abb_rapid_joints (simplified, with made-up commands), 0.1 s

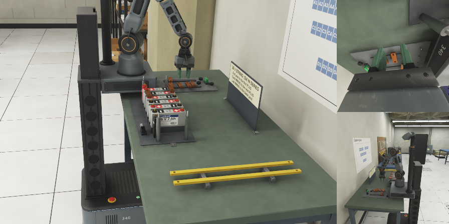R joints 21 9 140 -1 31 71, 327 -104 125, -1 -1 -100, -100 1 1, 36. Torso joints 579. Base. Camera -141 -1825 739, 20 88 -42, 98 -21 4
MoveAbsJ [20.9,9.3,140.4,-1.3,30.7,70.6], v10, fine, tool0;
g_MoveTo 36.2;
Set_torso [578.5];
Set_base [0.0,0.0,0.0];

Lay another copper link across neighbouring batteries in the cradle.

MoveAbsJ [11.4,12.9,141.3,0.0,25.9,78.9], v400, fine, tool0;
